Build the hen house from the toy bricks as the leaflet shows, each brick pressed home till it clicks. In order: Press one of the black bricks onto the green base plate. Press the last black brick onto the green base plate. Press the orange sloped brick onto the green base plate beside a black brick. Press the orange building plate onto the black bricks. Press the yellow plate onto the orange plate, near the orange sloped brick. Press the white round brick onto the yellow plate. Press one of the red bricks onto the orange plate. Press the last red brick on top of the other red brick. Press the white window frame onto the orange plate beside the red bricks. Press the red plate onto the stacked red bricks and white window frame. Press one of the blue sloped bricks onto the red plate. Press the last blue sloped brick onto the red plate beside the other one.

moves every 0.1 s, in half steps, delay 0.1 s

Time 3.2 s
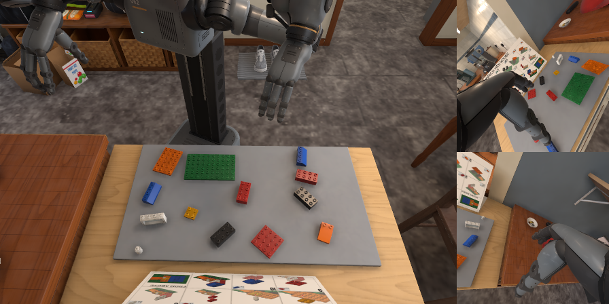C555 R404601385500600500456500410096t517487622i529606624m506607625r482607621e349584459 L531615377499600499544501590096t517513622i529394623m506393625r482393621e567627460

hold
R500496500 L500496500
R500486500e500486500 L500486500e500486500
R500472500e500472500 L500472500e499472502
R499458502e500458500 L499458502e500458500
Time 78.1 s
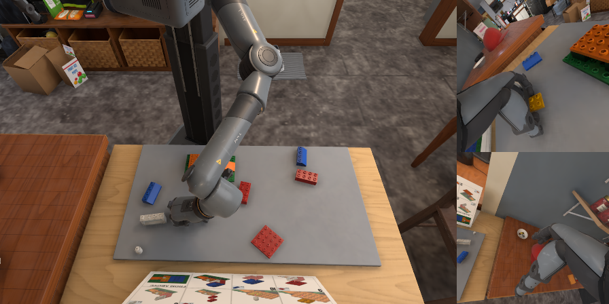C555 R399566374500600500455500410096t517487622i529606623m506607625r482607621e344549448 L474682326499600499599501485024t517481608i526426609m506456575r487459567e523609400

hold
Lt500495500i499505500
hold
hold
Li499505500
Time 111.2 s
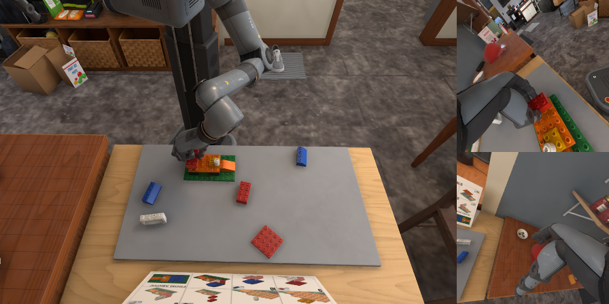C555 R399566374500600500455500410096t517487622i529606623m506607625r482607621e344549448 L475665369500600501600500496025t517473623i526431624m506431624r487458556e526637445

hold
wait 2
L502504501499500502500
L504510502
L504512502
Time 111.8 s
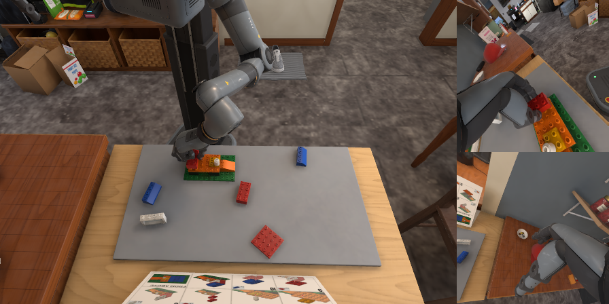C555 R399566374500600500455500410096t517487622i529606623m506607625r482607621e344549448 L475666369499600500600501496025t517473623i526431624m506431624r487458556e526637446

L502512501
L500508500
L500506500
hold
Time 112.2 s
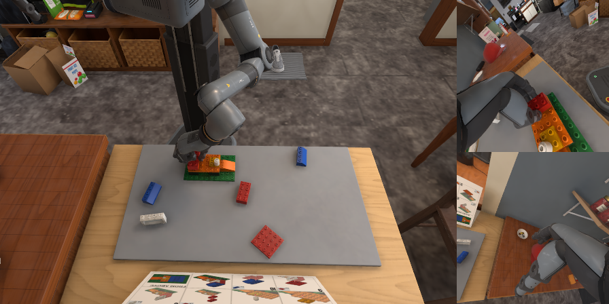C555 R399566374500600500455500410096t517487622i529606623m506607625r482607621e344549448 L475668369499600500600501496025t517473623i526431624m506431624r487458556e526637447

hold
hold
L498502499
L499498497
hold
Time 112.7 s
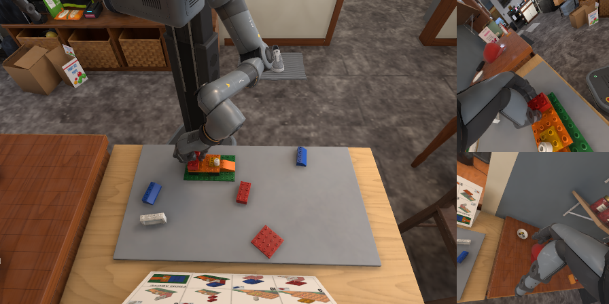C555 R399566374500600500455500410096t517487622i529606623m506607625r482607621e344549448 L475668369499600500600501496025t517473623i526431624m506431624r487458556e526637447

hold
L499502502
L499506502
hold
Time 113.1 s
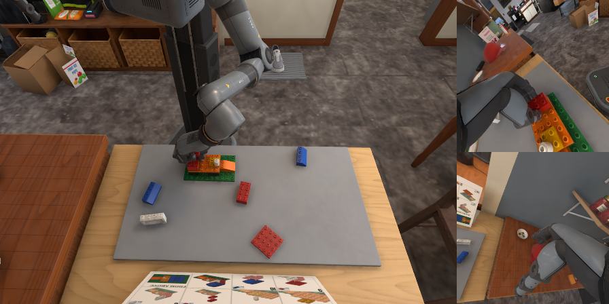C555 R399566374500600500455500410096t517487622i529606623m506607625r482607621e344549448 L475668368499600500600501496025t517473623i526431624m506431624r487458556e526637446

hold
hold
L500514500
L500524500
L499534502502500501500
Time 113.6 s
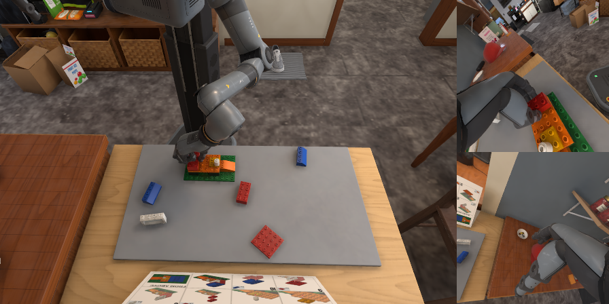C555 R399566375500600500455500410096t517487622i529606623m506607625r482607621e344549448 L475668368499600500600501496025t517473623i526431624m506431624r487458556e525637446

L500542500
L500540500
L502540501
hold
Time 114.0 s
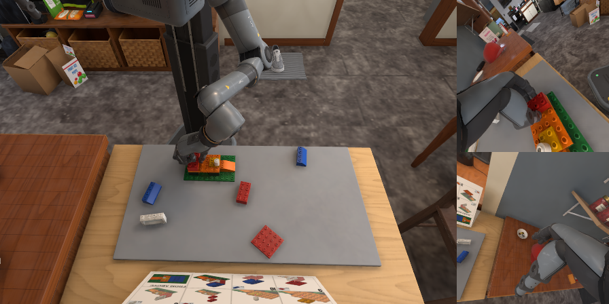C555 R399566376500600500456500410096t517487622i529606623m506607625r482607621e344549448 L475669368498600498600502496025t516474623i525432624m506432623r487458556e525637447

L503538499504500500500
L503528499
L503516499
L503510499
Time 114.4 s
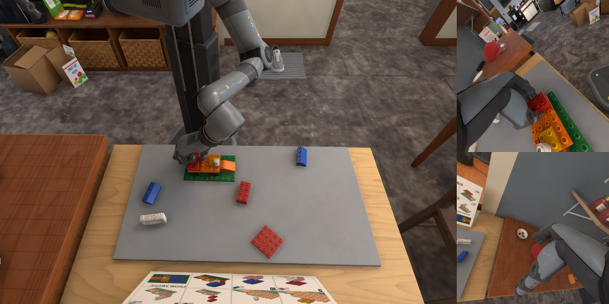C555 R399566375500600500455500410096t517487622i529606623m506607625r482607621e344549448 L475669368498600499600502496025t516474623i525432624m506432623r487458556e525638447

L502506501
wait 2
L502504501t503474492i499512497m500512497r500499500
L500500500t501491498i500504499m500504499r500499500
Lt500501500i500499500m500500499r500501500
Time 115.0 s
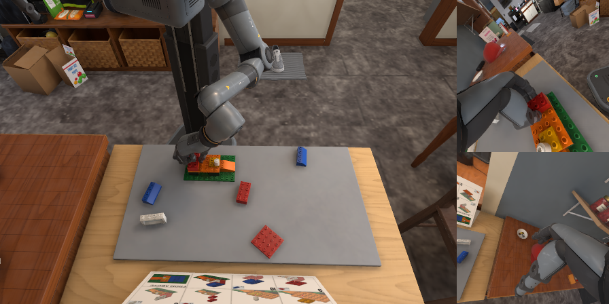C555 R398566374500600500455500410096t517487622i529606623m506607625r482607621e344549448 L475669368498600500600502496026t516474623i525432624m506432623r486458556e526637447

Lt500501500i500499500m500499500r500501500
Lt500501500i500498500m500498500
Lt500502500i500498500m500498500
hold
hold
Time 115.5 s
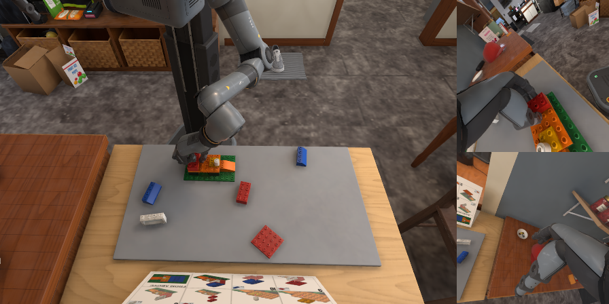C555 R399566374500600500455500410096t517487622i529606623m506607625r482607621e344549448 L475669368498600500600502496032t516477623i526428624m506429623r487458556e526637447

L498500499t500502500i500501500r500501503
Li500500501m500500501r500501505
Li500499500m500499501r500501508
hold
Lt501500501r500500505
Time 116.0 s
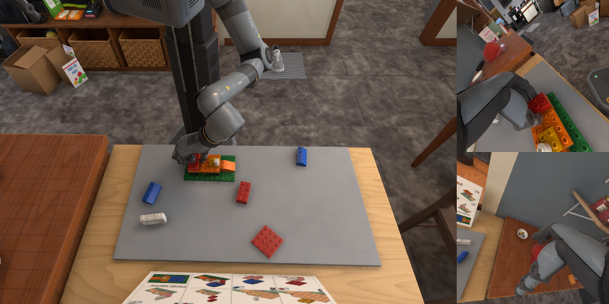C555 R399566374500600500456500410096t517487622i529606623m506607625r482607621e344549448 L475669368498600500600502496034t516479623i526428625m506428624r487459561e526637447

hold
L500492500t501503500i500496500m500496500
L500474500498500499500
L510458494t500503500e502498487
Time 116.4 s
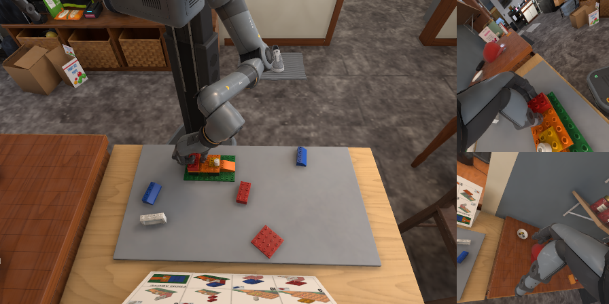C555 R399566374500600500456500410096t517487622i529606623m506607625r482607621e344549448 L475669368498600500600502496036t517480624i526427624m506427624r487459566e526637446

L526448484500504500500e505494476
L546456469500508500500
L568476455500512500500e533468456
L585502444500514500500e544456455
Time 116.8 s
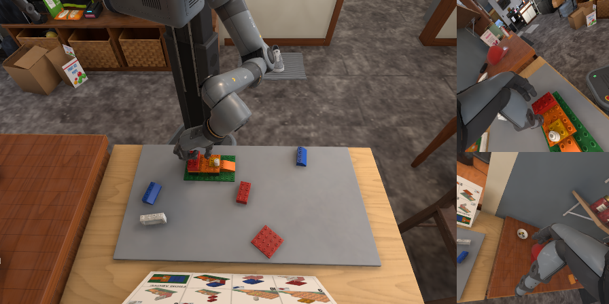C555 R398566374500600500455500410096t517487622i529606623m506607625r482607621e344549448 L480659365499600499600501493042t517483624i526424624m506424624r487459566e527636442

L598518436498514499500
L600528435498514499500
L595534437500516500500e522452442
L578534449501512498500e520454450
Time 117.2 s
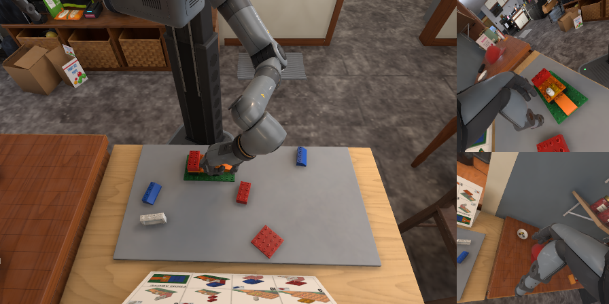C555 R399566374500600500456500410096t517487622i529606623m506607625r482607621e344549448 L500662352498600499598501483042t517483624i526424624m506424624r487459566e534627431

L554534466499508497500
L528530484
L512520495
L503510499
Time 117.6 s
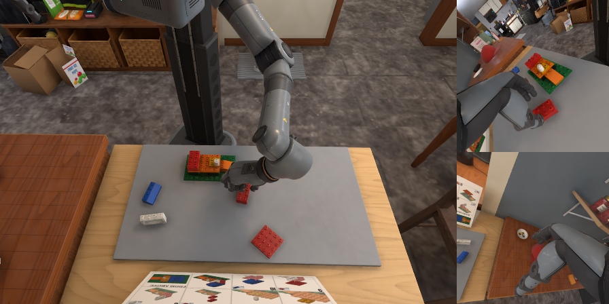C555 R399566374500600500455500410096t517487622i529606623m506607625r482607621e344549448 L512669344498600499597501476042t517483624i526424624m506424624r487459566e536621423

hold
hold
hold
L499510502
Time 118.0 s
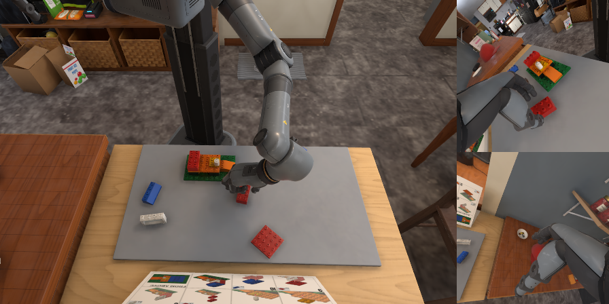C555 R399566374500600500455500410096t517487622i529606623m506607625r482607621e344549448 L513670344499600499597501476042t517483624i526424624m506424624r487459566e536621423

L499522502
L501528503501500498500
L499524502
L499518502
